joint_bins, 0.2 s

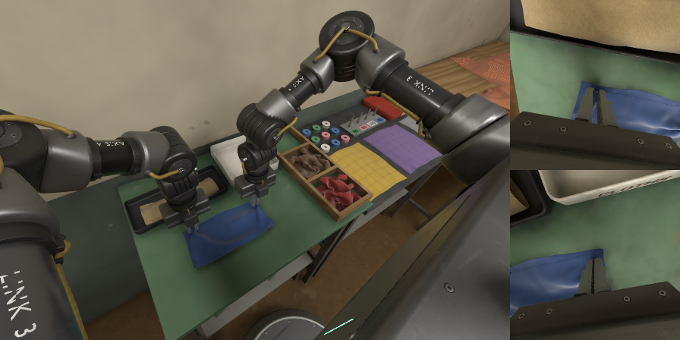R joints 102 7 -125 105 -55 4 11, 471 -89 28, -1 -1 -100, -10 -99 1, 2. L joints 102 9 -124 99 -56 7 -7, 502 105 30, -1 0 -100, -10 -100 0, 9. Torso joints 756. Base. Camera 161 175 615, 52 -43 -74, -60 -80 5

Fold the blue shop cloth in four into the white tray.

126 127 127 126 129 127 127 7 125 127 127 125 129 127 124 10 128 128 128 128
